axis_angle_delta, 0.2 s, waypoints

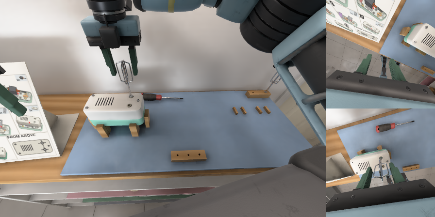R 520 3 240, -1 0 -100, -23 -97 0, 49. L 439 259 230, 0 0 -100, 0 -100 0, 50. Base. Head -15 48. Camera 190 -20 429, 65 -17 -74, -26 -97 0

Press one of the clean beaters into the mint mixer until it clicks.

right position: 0.0 0.0 0.0; rotation: -0.27 0.95 -0.12 0.2; gripper: 5.4
left position: 0.0 0.0 0.0
base: 0.0 0.0 0.0
